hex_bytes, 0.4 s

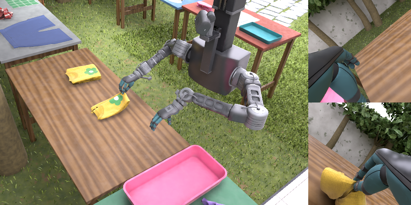R -130 1222 1585, -41 83 -38, -62 -56 -55, 0, tips 16 42 124, 22 55 127, 2 49 125, -13 47 122. L 106 1114 1170, -15 99 -8, 88 17 44, 96, tips 15 10 124, 21 -104 124, 4 -105 125, -13 -105 121. Base. Camera 1335, 4 63 77, 100 -6 0

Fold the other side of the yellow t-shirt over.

7F97108577837B2844FFF800800800800800800800800800800800800800800800800800800000800800800800800800800800800800800800800800800
